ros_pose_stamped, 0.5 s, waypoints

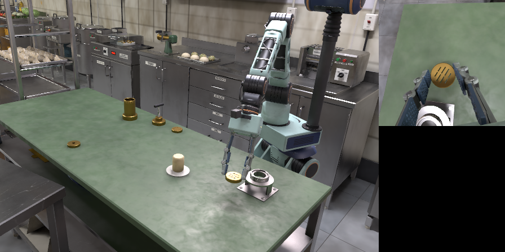R 526 399 116, 39 32 -86, 64 -76 1, 50. Base. Camera 1075 1136 644, -42 -82 -39, -90 44 4
pose: {position: {x: 0.5262, y: 0.3994, z: 0.1158}, orientation: {x: -0.906, y: -0.332, z: -0.248, w: 0.087}}
gripper: {position: 0.0499}
base: {forward: 0.0000, left: 0.0000, turn_left: 0.000}

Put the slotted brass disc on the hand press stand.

pose: {position: {x: 0.4207, y: 0.3800, z: 0.1238}, orientation: {x: -0.893, y: -0.367, z: -0.240, w: 0.097}}
gripper: {position: 0.0403}
base: {forward: 0.0001, left: -0.0001, turn_left: 0.000}
